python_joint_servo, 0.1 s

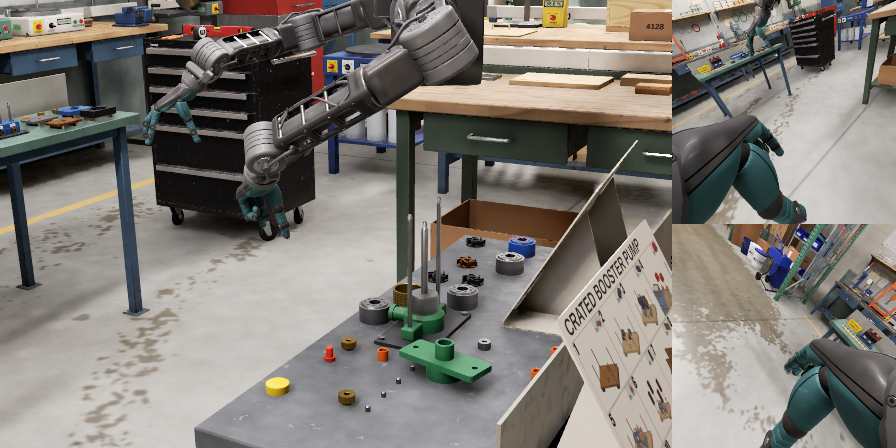R joints 67 44 -79 99 -138 67 -119, 612 -174 208, 0 0 -100, 100 0 0, 96, tips 15 -12 123, 21 106 124, 4 106 125, -13 107 122. L joints -11 89 -22 110 125 -45 -58, 352 353 139, -24 -16 -96, -55 84 0, 47, tips 15 -4 124, 15 -89 126, 6 -44 74, -10 -41 66. Torso joints 387. Base. Camera 277 2028 663, -3 -95 -30, -100 4 -2
right.servo_j([1.175, 0.774, -1.383, 1.729, -2.416, 1.164, -2.077])
right.gripper.move(0.096)
right.move_thumb(0.015, -0.012, 0.123)
right.move_index(0.021, 0.106, 0.124)
right.move_middle(0.004, 0.106, 0.125)
right.move_ring(-0.013, 0.107, 0.122)
left.servo_j([-0.184, 1.559, -0.376, 1.920, 2.184, -0.791, -1.012])
left.gripper.move(0.047)
left.move_thumb(0.015, -0.004, 0.124)
left.move_index(0.015, -0.089, 0.126)
left.move_middle(0.006, -0.044, 0.074)
left.move_ring(-0.010, -0.041, 0.066)
torso.move(0.387)
base.move(0.000, 0.000, 0.000)

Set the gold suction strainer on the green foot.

left.servo_j([-0.182, 1.524, -0.382, 1.881, 2.188, -0.953, -1.135])
left.move_index(0.016, -0.089, 0.126)
